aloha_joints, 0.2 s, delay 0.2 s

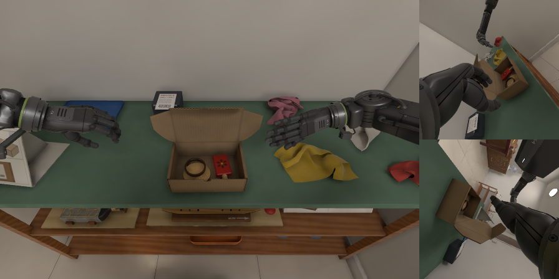R joints 99 64 -112 91 -11 57 11, 534 -200 192, 63 65 -42, -72 69 0, 25, tips 47 87 62, 22 120 82, 4 129 86, -14 121 82, -33 104 70. L joints 73 84 -64 118 -53 55 122, 435 242 230, 25 -23 -94, -15 95 -27, 40, tips 12 -13 104, 17 -66 105, 3 -66 106, -11 -66 102, -23 -68 92. Torso joints 656. Base. Head 0 46. Camera 134 0 547, 70 0 -72, 0 -100 0
[1.266, 1.463, -1.120, 2.055, -0.926, 0.965, 2.123, 0.49, 0.012, -0.013, 0.104, 0.017, -0.066, 0.105, 0.003, -0.066, 0.106, -0.011, -0.066, 0.102, -0.023, -0.068, 0.092, 1.728, 1.121, -1.963, 1.593, -0.186, 1.001, 0.187, 0.31, 0.047, 0.087, 0.062, 0.022, 0.120, 0.082, 0.004, 0.129, 0.086, -0.014, 0.121, 0.082, -0.033, 0.104, 0.070, 0.656, 0.000, 0.000, 0.000, 0.000, 0.798]

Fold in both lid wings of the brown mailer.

[1.266, 1.463, -1.120, 2.055, -0.926, 0.965, 2.123, 0.50, 0.012, -0.014, 0.104, 0.017, -0.065, 0.105, 0.003, -0.066, 0.105, -0.011, -0.066, 0.102, -0.023, -0.067, 0.092, 1.728, 1.121, -1.963, 1.593, -0.185, 1.000, 0.188, 0.49, 0.065, 0.049, 0.086, 0.021, 0.104, 0.097, 0.005, 0.114, 0.098, -0.013, 0.086, 0.101, -0.032, 0.088, 0.083, 0.656, 0.000, 0.000, 0.000, -0.001, 0.798]
